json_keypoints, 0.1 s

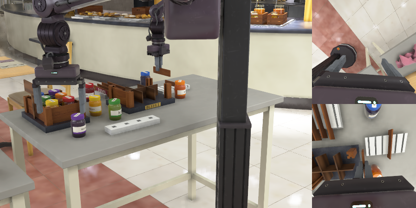R 208 -570 142, 0 0 -100, -73 -68 0, 5. L 401 421 244, 0 0 -100, 100 -2 0, 110. Base. Camera 45 1484 586, 8 -95 -29, -100 -8 -2
{"right": {"points": [208.2, -570.2, 262.0, 217.4, -561.9, 142.0, 199.3, -578.8, 142.0]}, "left": {"points": [401.6, 421.4, 364.2, 466.4, 420.2, 244.0, 336.4, 422.6, 244.3]}, "base": [0.0, 0.0, 0.000]}

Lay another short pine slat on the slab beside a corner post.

{"right": {"points": [221.5, -524.6, 261.5, 229.2, -517.1, 141.6, 214.6, -530.7, 141.4]}, "left": {"points": [401.0, 421.9, 364.2, 465.8, 420.5, 244.1, 335.8, 422.9, 244.2]}, "base": [0.0, 0.0, -0.001]}
